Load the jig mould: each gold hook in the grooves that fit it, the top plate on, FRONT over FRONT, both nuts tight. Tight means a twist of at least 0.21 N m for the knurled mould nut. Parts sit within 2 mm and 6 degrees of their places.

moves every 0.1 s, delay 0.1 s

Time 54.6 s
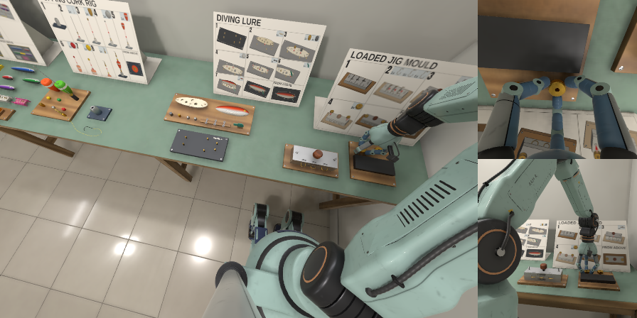C569 R628644320500600500421500561028t500478647i519511647m481511646e585521274

Rt500505498i494497498m506497498
Rt500505498i494497497
Ri495497498m505497498
hold
hold
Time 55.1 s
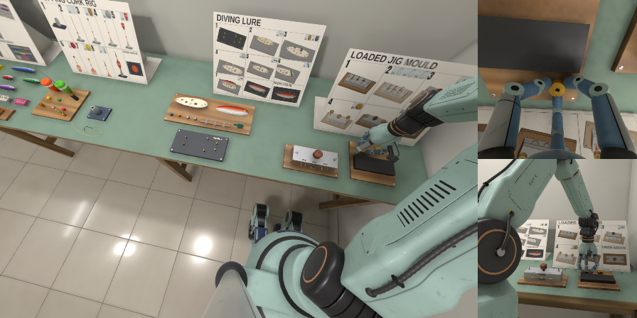C569 R628644320500600500421500561024t500480646i517510646m482510646e585521274

R500496500
R500492500
R500487499
R498483499500499500500
R492477497500493500500
R484473494500486500500
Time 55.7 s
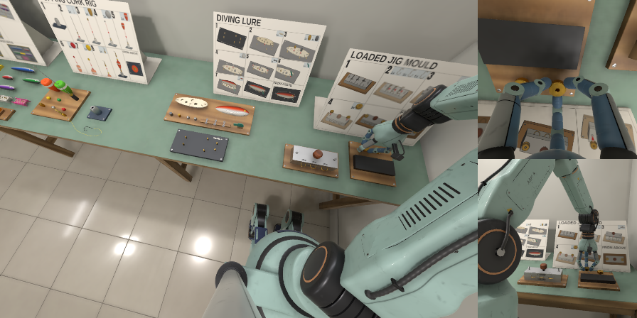C569 R627638320500600500421500561024t500480646i517510646m482510646e583518272

R470474488500478500500
R458479484500471500500
R452486481499465500500
R451491480499462501500
R458496483500461501500
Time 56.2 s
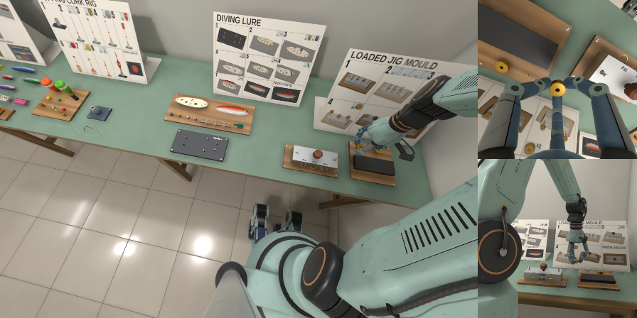C569 R610627313501600500402501520024t500480646i517510646m482510646e570507261

R466499486500460501500
R475502490499463501500
R482503494499468501500
R490504497500475501500
R496504498500482501500
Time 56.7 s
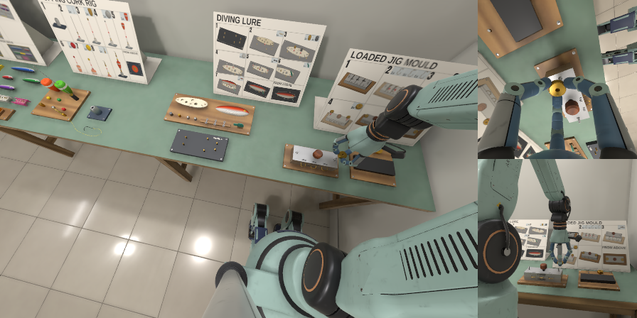C569 R593626306500600500412500452024t500480646i517510646m482510646e562502253

R499503499500489500500
R500502500500494500500
hold
R500500500500499500500
hold
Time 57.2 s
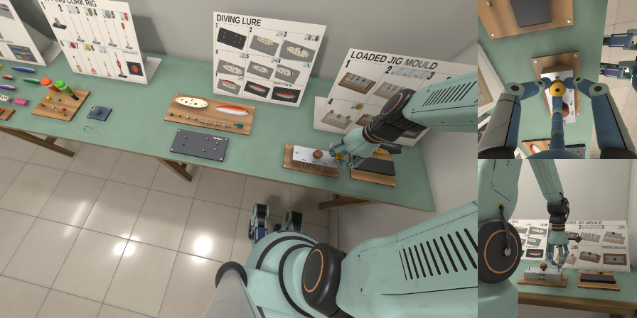C569 R592628306500600500423500436024t500480646i517510646m482510646e562502254

hold
R500502500
R501504500
R501504500
R500504500
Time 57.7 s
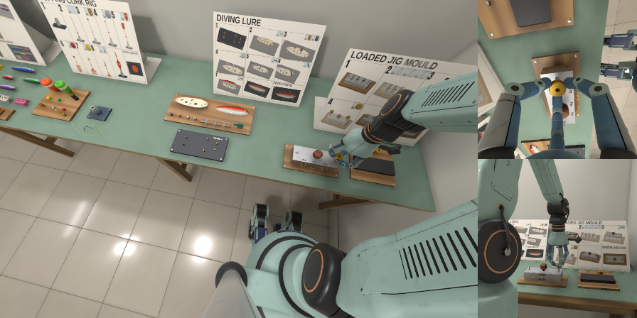C569 R592629306500600500423500436024t500480646i517510646m482510646e562502255

R500504500
R500504500
hold
hold
hold
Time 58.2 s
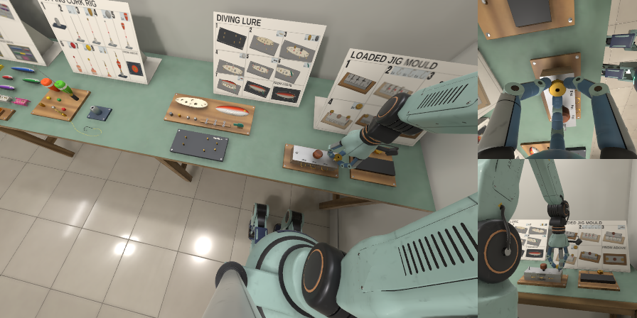C569 R592631306500600500423500436024t500480646i517510646m482510646e563503256

R500502500
R500504500
R500505500
R500504500
R500503500
R500502500500504500500
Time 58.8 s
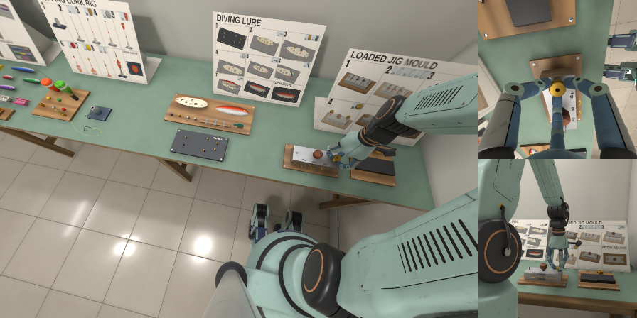C569 R592632306500600500423500436024t500480646i517510646m482510646e564504257

R500501500500522500500m505496498
R500500500500542500500
R500500500500552500500
R500500500500554500500
R500500500500554500500
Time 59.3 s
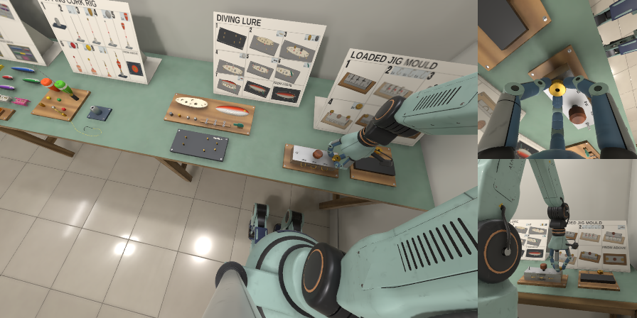C569 R592633306500600500401500483024t500480646i518510646m483510646e564504257

R500500500500554499500
R500500500500554499500
R500500500500554500500
R500500500500554500500
R500500500500554500500i495499499m504495498
